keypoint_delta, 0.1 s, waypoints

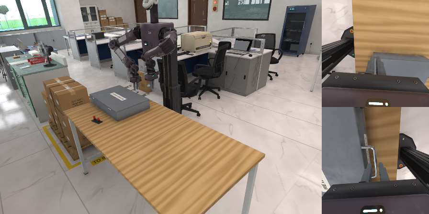R -294 754 1969, -7 100 -6, 76 9 64, 19. L -111 641 1687, -1 100 -1, -77 -2 -64, 5. Base. Camera 1674, -2 44 90, 100 5 0

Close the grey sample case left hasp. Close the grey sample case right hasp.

R492474513505501503497500496 L482518540500500501507499506 B500500500
